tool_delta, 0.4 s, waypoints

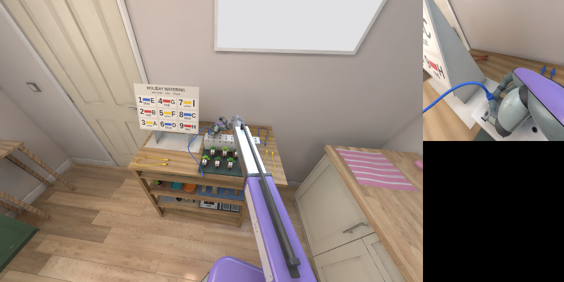R -17 652 780, -69 67 -27, -22 17 96, 0, tips 19 37 104, 19 58 103, 7 32 70, -8 29 63, -19 31 56. Base. Head 18 43. Camera 1686, 0 68 73, 100 0 0

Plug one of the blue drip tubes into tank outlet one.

R512497492500500500501t499494500i499506501m500500504r500500504l501500502 B500500500
